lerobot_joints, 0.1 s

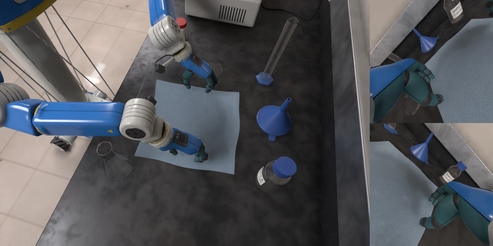R joints 43 32 -29 67 41 -58 9, 725 -217 35, 1 0 -100, 97 24 1, 50, tips 15 14 125, 21 79 125, 4 79 125. L joints 57 22 -61 76 23 -78 77, 664 22 34, 1 0 -100, -97 -24 -1, 50, tips 15 -15 124, 21 -79 125, 4 -79 125. Torso joints 722. Camera 813 -440 658, -19 44 -88, 91 41 1
{"right_j1.pos": 42.9, "right_j2.pos": 32.3, "right_j3.pos": -28.6, "right_j4.pos": 66.7, "right_j5.pos": 41.0, "right_j6.pos": -57.6, "right_j7.pos": 8.8, "right_grip.pos": 52, "right_thumb_x.pos": 14.8, "right_thumb_y.pos": 14.4, "right_thumb_z.pos": 124.5, "right_index_x.pos": 21.1, "right_index_y.pos": 79.2, "right_index_z.pos": 125.2, "right_middle_x.pos": 4.1, "right_middle_y.pos": 78.9, "right_middle_z.pos": 124.9, "left_j1.pos": 56.9, "left_j2.pos": 21.9, "left_j3.pos": -60.7, "left_j4.pos": 75.5, "left_j5.pos": 23.4, "left_j6.pos": -77.7, "left_j7.pos": 76.7, "left_grip.pos": 52, "left_thumb_x.pos": 15.3, "left_thumb_y.pos": -14.7, "left_thumb_z.pos": 124.3, "left_index_x.pos": 21.0, "left_index_y.pos": -79.1, "left_index_z.pos": 125.5, "left_middle_x.pos": 4.2, "left_middle_y.pos": -79.5, "left_middle_z.pos": 125.2, "t1.pos": 721.8}

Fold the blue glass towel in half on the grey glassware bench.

{"right_j1.pos": 42.2, "right_j2.pos": 31.4, "right_j3.pos": -29.0, "right_j4.pos": 64.5, "right_j5.pos": 40.6, "right_j6.pos": -54.9, "right_j7.pos": 7.9, "right_grip.pos": 52, "right_thumb_x.pos": 14.6, "right_thumb_y.pos": 14.7, "right_thumb_z.pos": 123.8, "right_index_x.pos": 21.1, "right_index_y.pos": 79.7, "right_index_z.pos": 125.2, "right_middle_x.pos": 4.1, "right_middle_y.pos": 79.0, "right_middle_z.pos": 124.9, "left_j1.pos": 56.4, "left_j2.pos": 21.0, "left_j3.pos": -62.3, "left_j4.pos": 73.2, "left_j5.pos": 22.8, "left_j6.pos": -75.3, "left_j7.pos": 77.6, "left_grip.pos": 52, "left_thumb_x.pos": 15.4, "left_thumb_y.pos": -14.8, "left_thumb_z.pos": 124.4, "left_index_x.pos": 21.0, "left_index_y.pos": -79.7, "left_index_z.pos": 125.6, "left_middle_x.pos": 4.2, "left_middle_y.pos": -79.4, "left_middle_z.pos": 124.4, "t1.pos": 722.5}
